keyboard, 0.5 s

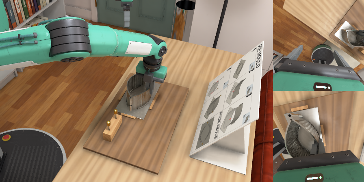R 77 771 836, 1 100 0, 94 -1 -35, 4. L -26 589 1096, 0 100 0, 6 0 -100, 110. Camera 1637, 2 68 73, 100 -3 0

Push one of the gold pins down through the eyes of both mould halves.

R> z32
